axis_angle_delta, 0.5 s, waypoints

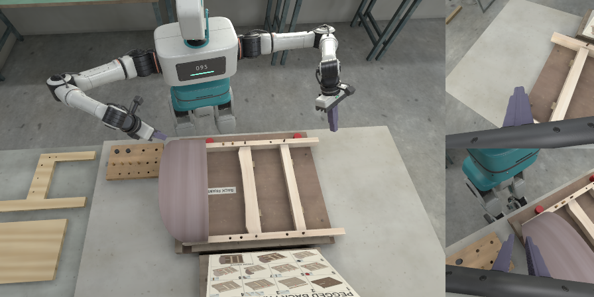R 344 -219 1041, -22 38 -90, 76 64 9, 26. L 483 476 1060, 45 22 -87, 45 -89 1, 0. Base. Camera 924 -89 1911, -47 11 -88, 23 97 0

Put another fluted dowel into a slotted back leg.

right position: -0.6 -14.0 -12.2; rotation: 0.34 0.45 -0.83 21.3
left position: 0.0 0.0 0.0; rotation: 0.45 0.87 -0.22 0.2; gripper: 0.0
base: 0.0 0.0 0.0
